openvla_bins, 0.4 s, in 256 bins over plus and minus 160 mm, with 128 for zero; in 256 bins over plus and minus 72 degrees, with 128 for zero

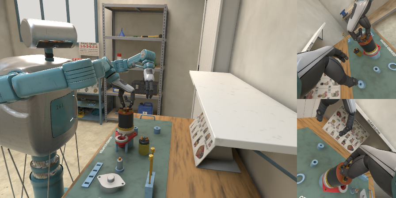R -107 32 938, -2 96 29, 98 7 -18, 5, tips 15 32 124, 16 62 125, 7 43 71. L -6 -29 1036, -4 96 29, -19 -30 94, 71, tips 16 -4 124, 24 -90 125, 7 -90 125. Base. Camera 1327, 4 -95 -30

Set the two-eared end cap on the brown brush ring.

128 126 127 128 128 128 13 128 128 128 128 127 128 127 129 129 128 128 128 128 128 128 189 128 128 128 128 128 128 128 128 128 128 128 128
